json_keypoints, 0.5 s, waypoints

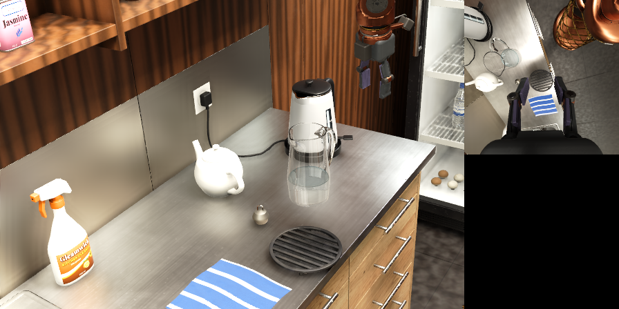R 409 -170 411, -8 -15 -99, -46 88 -10, 48. Camera 883 1066 991, -10 -87 -49, -98 16 -8
{"arm": {"points": [419.4, -151.7, 529.6, 424.6, -199.6, 414.6, 393.7, -139.7, 408.2]}}

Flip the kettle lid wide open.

{"arm": {"points": [424.6, -298.7, 480.8, 446.8, -359.1, 374.0, 387.9, -327.1, 365.1]}}
